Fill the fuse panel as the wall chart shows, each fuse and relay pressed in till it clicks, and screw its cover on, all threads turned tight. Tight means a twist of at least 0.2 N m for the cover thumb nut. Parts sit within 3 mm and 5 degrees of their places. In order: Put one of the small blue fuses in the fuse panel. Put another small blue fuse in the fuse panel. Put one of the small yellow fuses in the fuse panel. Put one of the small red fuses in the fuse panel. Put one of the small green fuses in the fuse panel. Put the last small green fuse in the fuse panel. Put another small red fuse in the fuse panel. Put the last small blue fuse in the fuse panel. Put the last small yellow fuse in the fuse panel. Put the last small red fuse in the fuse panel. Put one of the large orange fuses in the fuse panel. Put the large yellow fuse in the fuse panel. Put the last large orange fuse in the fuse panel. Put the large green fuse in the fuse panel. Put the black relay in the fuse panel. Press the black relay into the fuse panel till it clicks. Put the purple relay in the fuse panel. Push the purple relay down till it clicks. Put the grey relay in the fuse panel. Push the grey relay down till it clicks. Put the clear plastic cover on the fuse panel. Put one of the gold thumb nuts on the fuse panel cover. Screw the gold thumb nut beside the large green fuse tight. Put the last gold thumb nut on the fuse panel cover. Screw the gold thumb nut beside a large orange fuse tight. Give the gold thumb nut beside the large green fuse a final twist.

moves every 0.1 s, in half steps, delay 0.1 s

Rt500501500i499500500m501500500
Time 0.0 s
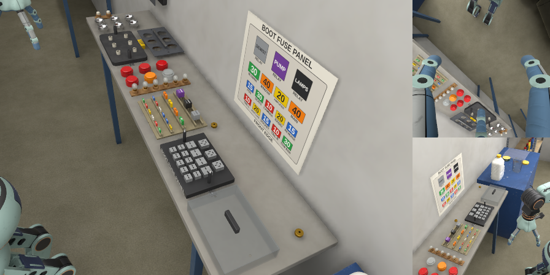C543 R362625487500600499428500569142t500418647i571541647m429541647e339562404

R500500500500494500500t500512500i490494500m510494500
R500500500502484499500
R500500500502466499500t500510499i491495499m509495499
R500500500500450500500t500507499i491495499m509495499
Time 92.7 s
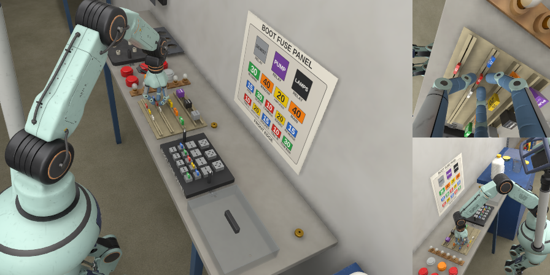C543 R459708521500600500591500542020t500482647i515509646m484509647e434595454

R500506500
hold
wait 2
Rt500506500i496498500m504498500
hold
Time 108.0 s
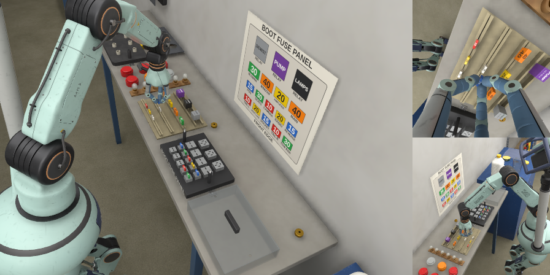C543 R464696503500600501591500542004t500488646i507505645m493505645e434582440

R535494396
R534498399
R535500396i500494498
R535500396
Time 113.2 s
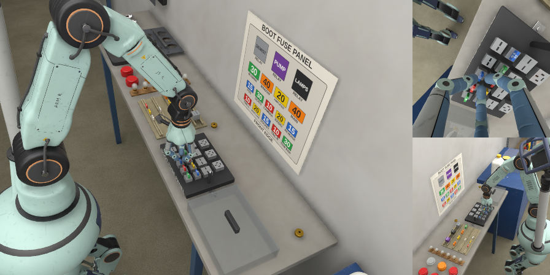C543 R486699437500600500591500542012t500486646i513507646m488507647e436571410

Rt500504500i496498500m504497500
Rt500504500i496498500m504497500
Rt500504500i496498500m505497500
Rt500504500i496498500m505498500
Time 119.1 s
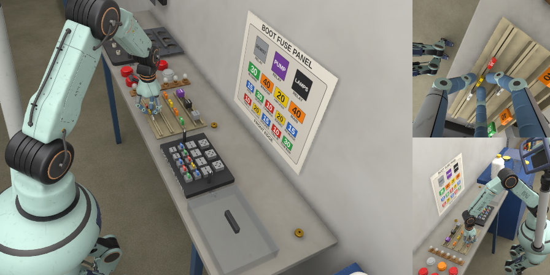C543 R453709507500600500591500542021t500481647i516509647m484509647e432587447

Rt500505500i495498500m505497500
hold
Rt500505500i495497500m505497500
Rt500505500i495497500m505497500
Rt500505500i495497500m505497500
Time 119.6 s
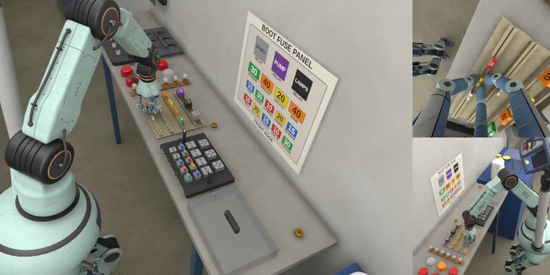C543 R453709507500600500591500542010t500487647i511506647m489506647e432587447

Rt500502499i498499499m502499499
Rt500504497i495496496m506496496
Rt500507495i493494494m508494494
R500496500i494495496m506495496
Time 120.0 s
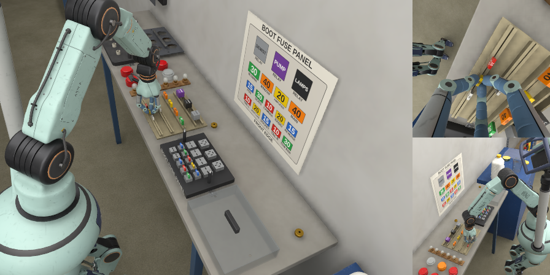C543 R453709507500600500591500542004t500488646i507505645m493505646e432587447

R500490500t500507497i494495496m506495496
R502478493
R508464482
R519458460
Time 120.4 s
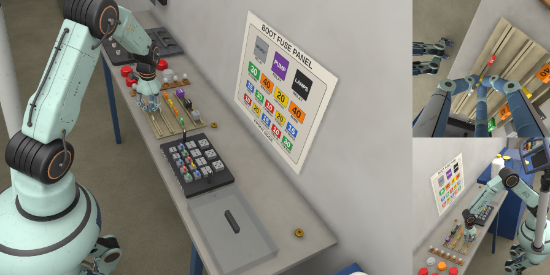C543 R453704505500600500591500543003t500488647i506505645m494505645e431584444

R530460437
R539466419
R542476411
R544484407
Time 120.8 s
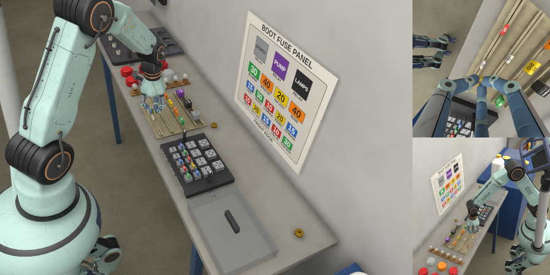C543 R461697489500600500591500542003t500488647i506505645m494505645e431577431

R545492406
R546496403
R544498404
R544500404
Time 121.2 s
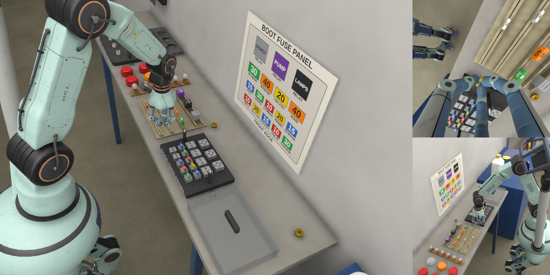C543 R471696469500600501591500542003t500488647i506505645m494505645e432572420

R544502404
R542504411
R540510421
R530516440
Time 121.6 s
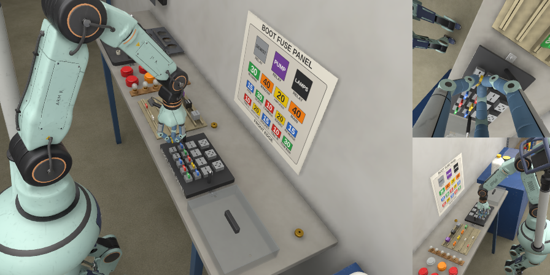C543 R481697449500600501591500542003t500488647i506505645m494505645e434571413

R517522464
R507522483
R502518496
hold
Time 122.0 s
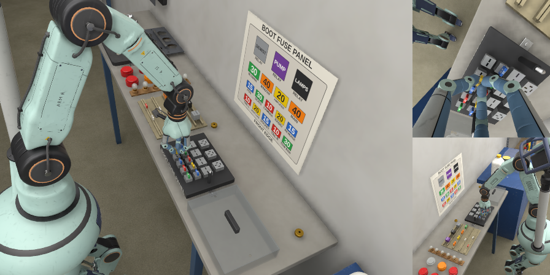C543 R483701444500600500591500542003t500488647i506505645m494505645e437572413

R500504500
hold
R500500500
hold
R500500500t500514493i486491491m514491491
R500502500t500523486i476485480m524485480
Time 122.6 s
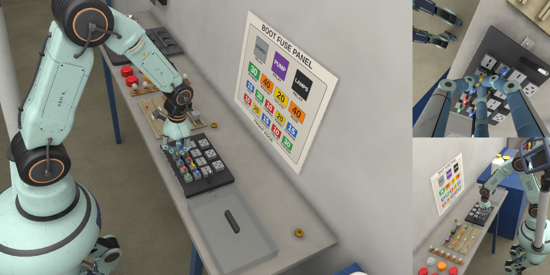C543 R483701444500600500591500542003t500488647i506505645m494505645e437572413

R502504499t500528481i470482472m530482472
R502506499t500528481
hold
R500504500m529481472
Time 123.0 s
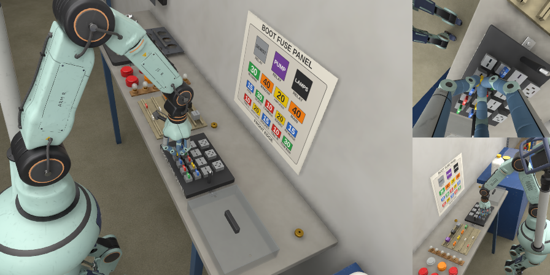C543 R483702444500600500591500542000t500490646i505505644m495505645e437573413

R500506500
R500508500
R500510500
R500512500
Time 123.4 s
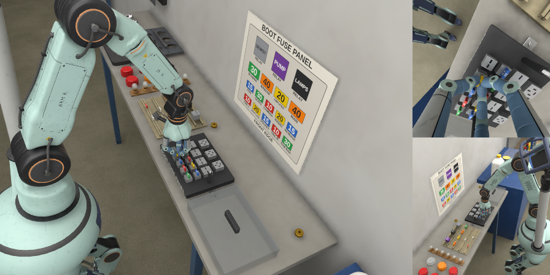C543 R483703444500600500591500542000t500490646i505505644m495505645e438573414

R501512502
R500514500
R500514500
R500512500t500526482
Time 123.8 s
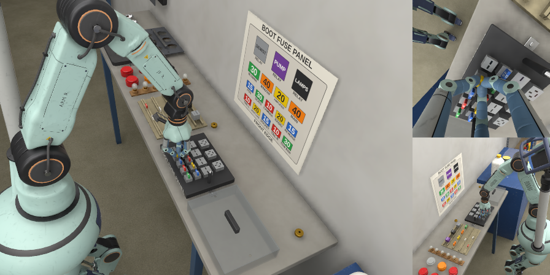C543 R483704444500600500591500542000t500490645i505505644m495505645e439573414

R501514502
hold
hold
R501506502t500514492i484489488m516489488
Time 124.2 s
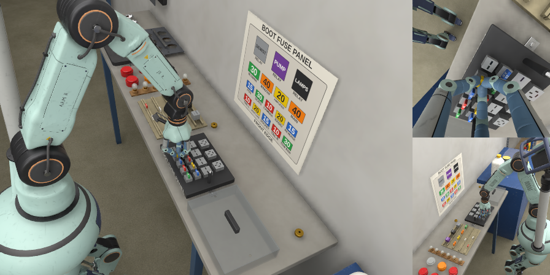C543 R483705444500600500591500542000t500490645i505505644m495505645e439573415

R501500502t500499500i499500500m501500500
R500498500t500498500i502501500m498501500
R500496500t500497500i503502500m497502500
R500490500t500495500i506503500m494503500
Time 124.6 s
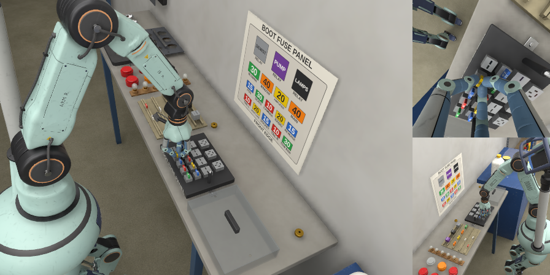C543 R483704444500600500591500542007t500487646i507507645m492507645e439573414

R500484500t500494500i507502501m493502501
R500482500t500497500i506502501
R499482498t500499501i504501501m496501501
R497486500i503500501
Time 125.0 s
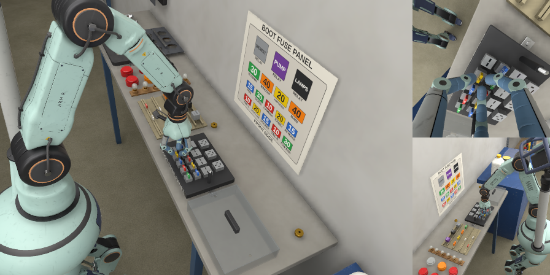C543 R483700444500600500591500542018t500482646i514509646m486509646e436572413

R497492500
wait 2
Rm499500500
hold
Rt500505500i496498500m504497500
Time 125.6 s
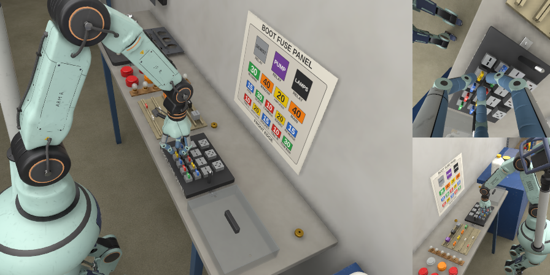C543 R483699444500600500591500542020t500482647i516509646m484509646e435571412

Rm504497500
Rt500505500i496498500
Rt500505500i496497500m504497500
Rt500505500i496497500m504498500
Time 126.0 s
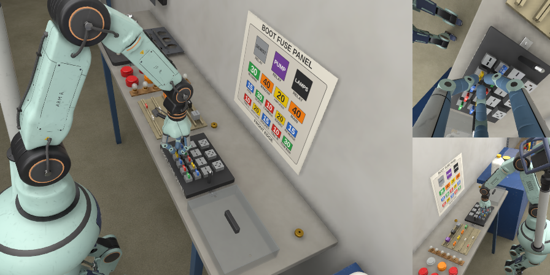C543 R483699444500600500591500542009t500488647i511506647m488506647e435571412

Rt500505500i495497500m504498500
Rt500505500i495498500m505498500
Rt500504500i495498500m504498500
Rt500502499i497498499
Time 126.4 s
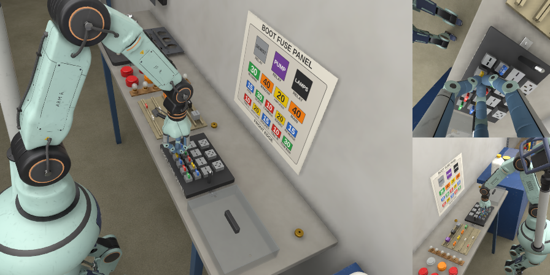C543 R483699444500600500591500542000t500493648i507505648m493505648e435571412

R500502500t500506497i494496496m506496496
R500506500i493496496m506496496
R500508500
R500508500i494496497
R500510500
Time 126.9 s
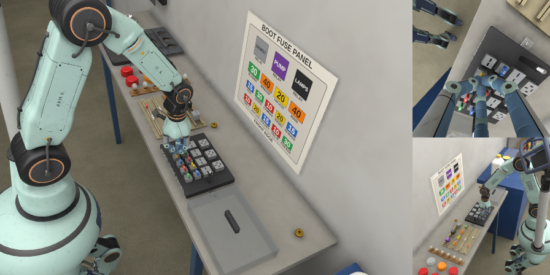C543 R483701444500600500591500542000t500494647i506504647m493504647e436572413

R500514500
R499518498m505497497
R499522498
R499526498t500505498i495498498
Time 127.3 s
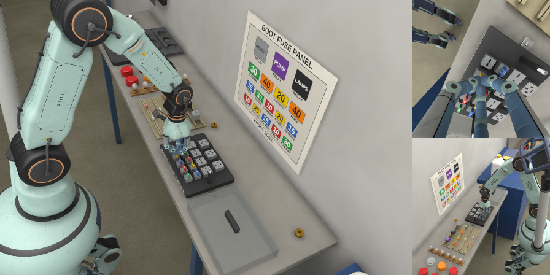C543 R483701444501600501591499542000t500493647i506503646m493503646e437572413

Rt500512493i487493492m514493492
R497526497t500527482i470483475m531483475
Rt500538468i459477453m541477454
Rt500539466i458476449m541476450
Rt500538466i459476450
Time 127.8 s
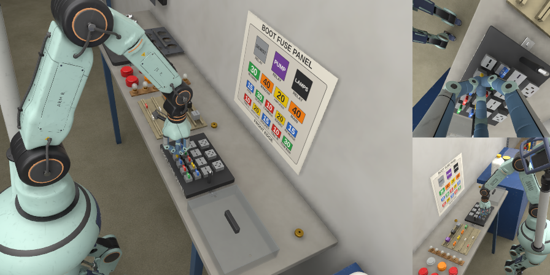C543 R483702444500600501591499542000t500495646i505503645m495503645e437572413

Rt500537467i459476451m540477452
R502512499t500528478i467481468m532482468
R502500499t500506493i490494491m510494491
R502498499t500489500i509505501m491505501
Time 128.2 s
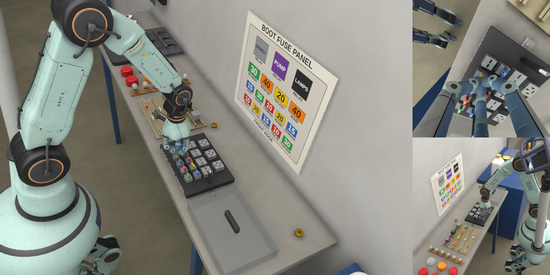C543 R483702444500600500591500542000t500494646i505503645m495503645e437572413

R500496500t500488501i511507502m490507502
R499490498m491506503
R498484501
R495476512
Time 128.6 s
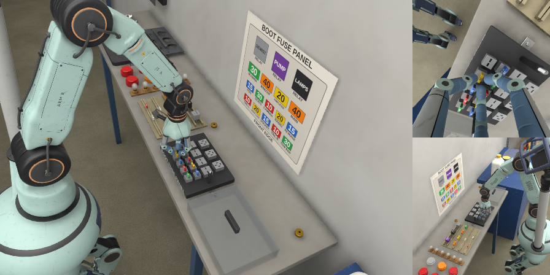C543 R483700444500600500591500542018t500482647i515509646m486508646e435571412

R488470526i501500500
R475476553
R464486578
R458494589
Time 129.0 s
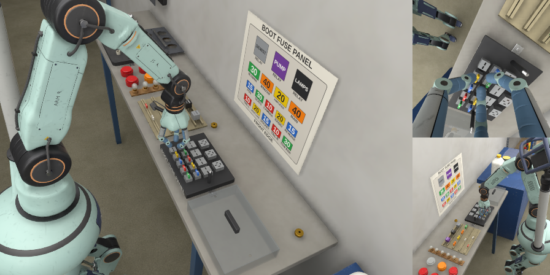C543 R478695455500600500591500542020t500482647i516509647m485509647e432570414

R456498593
R458500595
R456502593
R455502594
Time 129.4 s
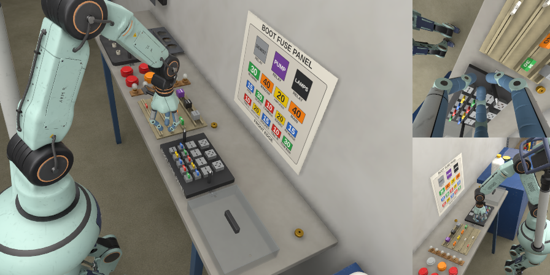C543 R470694472500600499591500542020t500482647i516509647m485509647e431573423

R455500594
R458502595
R458508592
R458512592
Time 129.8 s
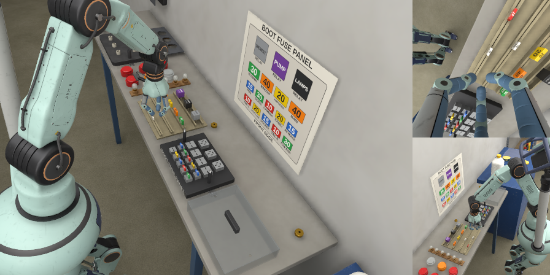C543 R460695492501600499591500542020t500482647i516509647m485509647e430578434

R456516590
R463522582
R468528567
R480528547
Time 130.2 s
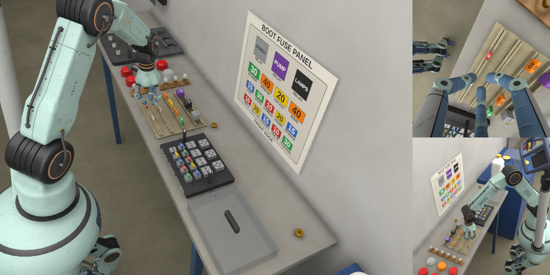C543 R450699512500600499591500542020t500482647i516509647m485509647e429585446

R490526525
R495520510
R498512501
R500506500
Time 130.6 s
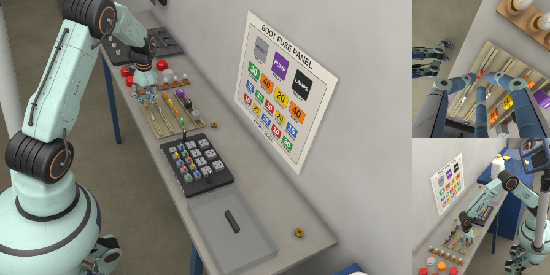C543 R448704516500600499591500542020t500482647i516509647m485509647e429588450

hold
hold
hold
R502506499
R500514500
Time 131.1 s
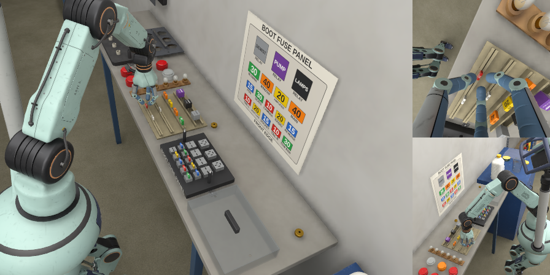C543 R448704516500600500591500542020t500482647i516509647m485509647e429588450

R500518500
R500516500
R500514500
R500510500
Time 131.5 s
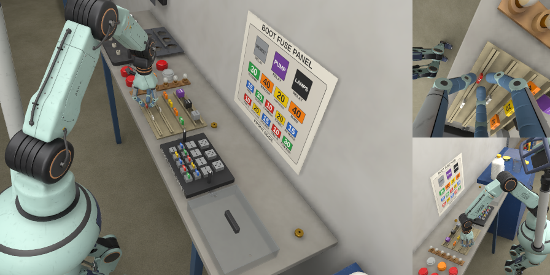C543 R448708516500600500591500542020t500482647i516509647m485509647e430590452

R500506500
hold
hold
hold
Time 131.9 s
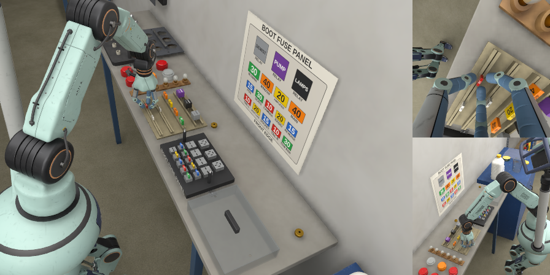C543 R448709516500600500591500542020t500482647i516509647m485509647e430590452

R500500500t500506500i495498500m505497500
hold
Rt500506500i495497500m505497500
Rt500506500i495497500m505497500
Rt500501500i495497500m501499500
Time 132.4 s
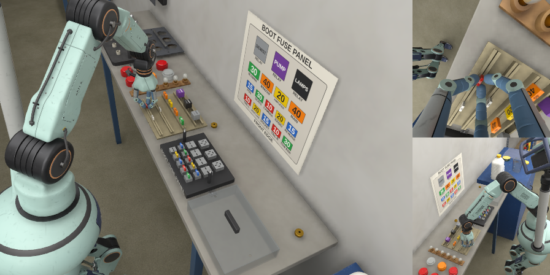C543 R448709516500600500591500542009t500488648i511507647m489506647e430590452

Rt500504498i497498498m504497498
Rt500507496i494495495m508495495
Rt500508495i494495495m509494494
R500496500t500508496i496496497m507494495
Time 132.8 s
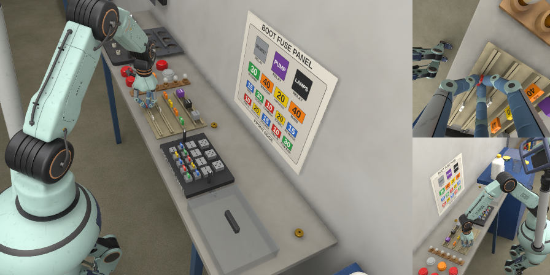C543 R448709516500600500591500542004t500488647i507506645m493506646e430590452

R500488500t500507496i497496498m503495497
R503476495
R508464482i497495498m503494498
R519458457
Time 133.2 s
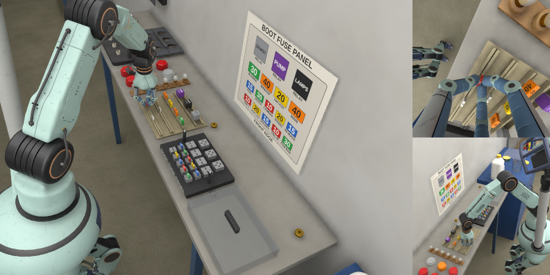C543 R449704514500600500591500542004t500488647i507506645m493506645e430587449

R531460431
R540466415
R544476407
R545484406i498495498m502494497
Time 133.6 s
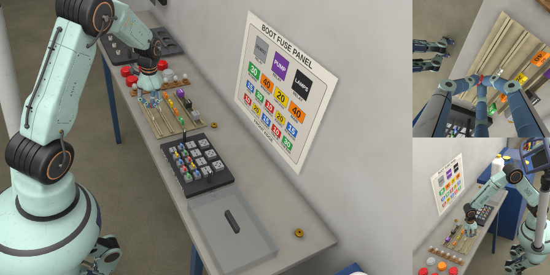C543 R457697497500600500591500543004t500488647i507505645m493505646e431579436

R546492403
R546496403
R546498403
R544500404
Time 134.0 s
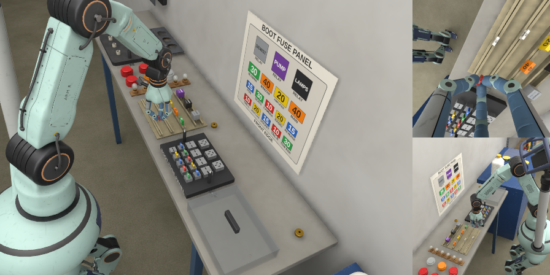C543 R467696477500600501591500542004t500488647i508505645m493505645e432574424

R547500404t500509496i499495498m501494498
R544504410
R537510418
R530516437
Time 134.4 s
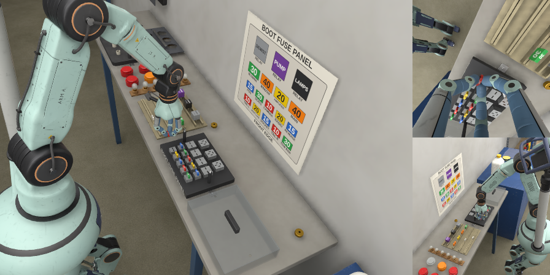C543 R477697457500600501591500542004t500488647i508505645m493505645e433571416

R518522463
R508522482
R503516495
R502510499
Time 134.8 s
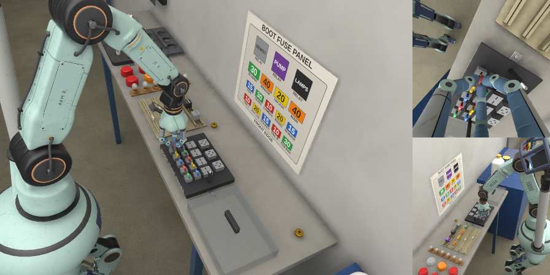C543 R480701452500600500591500542004t500488647i508505645m493505645e436572415

hold
hold
hold
R498502501t500517491i491489493m509489493
R500504500t500526484i480483483m520482482
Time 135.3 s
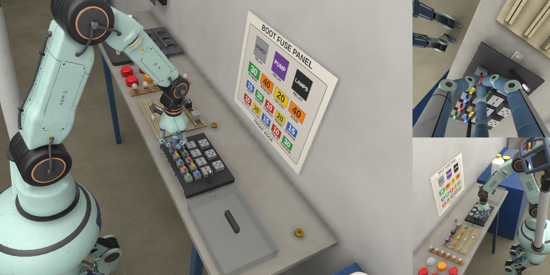C543 R480701452500600500591500542003t500488647i507505645m493505645e436573416

R500506500t500531478i474480475m526479474
R500506500i476480476
R500504500t500530478i473483474m529483473
R499504498t500529479
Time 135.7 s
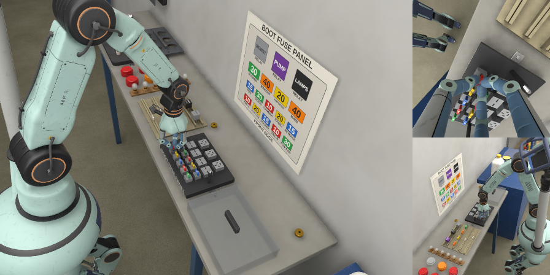C543 R480702452500600500591500542000t500489646i505505644m495504644e437573416

R499508498
R500510500t500528480
R500512500
R500514500
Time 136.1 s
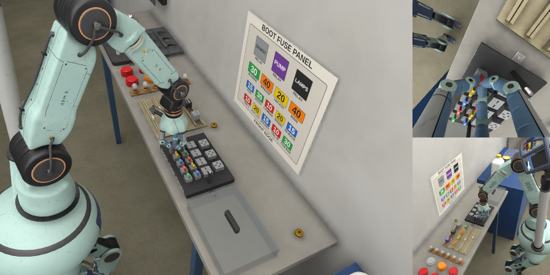C543 R480703452500600500591500542000t500490645i505505644m495505644e437573417

R500516500
R498518501
R498518501
R500518500t500527482
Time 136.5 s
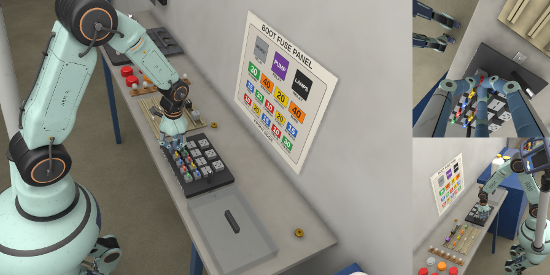C543 R480704452500600500591500542000t500490645i504505644m495505644e438574417

hold
hold
R500508500t500514492i485490489m516489488
R500502500t500500499i499500500m501500500
R498500501t500498500i501501500m498501500
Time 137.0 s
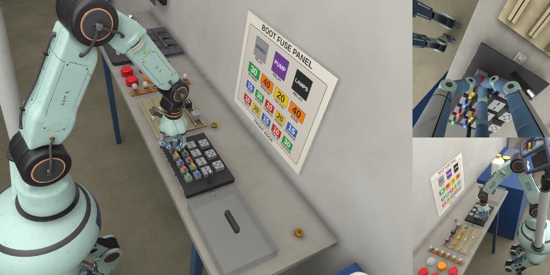C543 R480704452500600500591500542002t500489646i505506644m494506645e438574417

R498498501t500497500i503502500m497502500
R500490500t500495500i505502500m494502500
R500484500t500494500i507502501m493502501
R500482500t500496501i507501502
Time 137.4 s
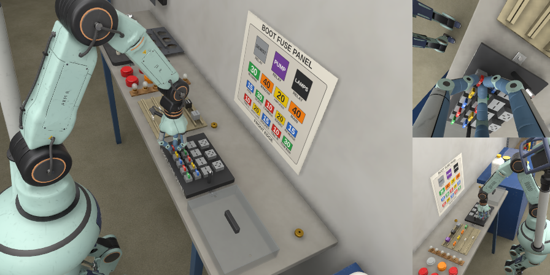C543 R480703452500600500591500542011t500485646i509508645m490508645e437573416

R498482501m496501501
R498486501
R500492500
Ri501500500
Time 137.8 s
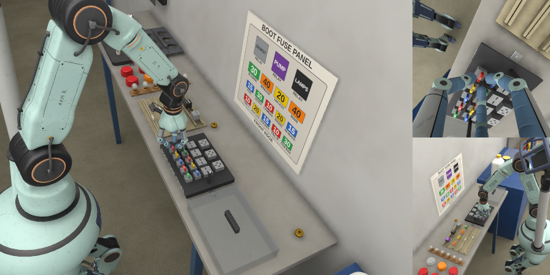C543 R479700452500600500591500542020t500482647i515509646m485509646e435572415

hold
hold
Rt500505500i496498500m503498500
hold
Rt500505500m503498500
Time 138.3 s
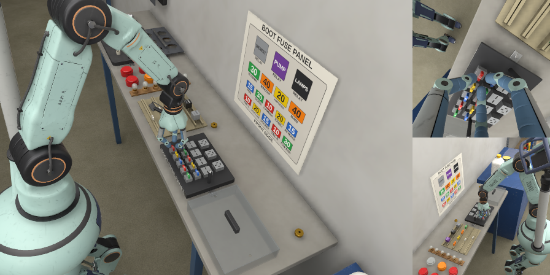C543 R479699452500600500591500542014t500485647i513508646m487508646e435572415

Rt500505500i496498500m504498500
Rt500505500i496498500m504498500
Rt500505500i496498500m504497500
Rt500505500i496497500m504497500
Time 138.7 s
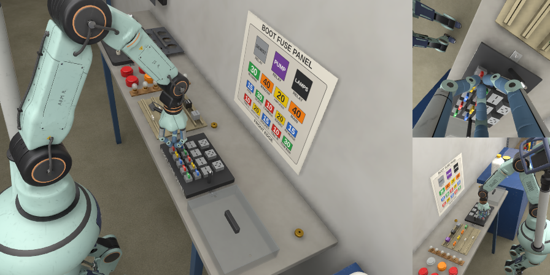C543 R479700452500600500591500542004t500491647i509505646m491506646e435572415

Rt500505500i496497500m504497500
Ri496497500m504497500
R500502500t500503498i497498498m503498498
R500504500t500506497i494496496m506496496
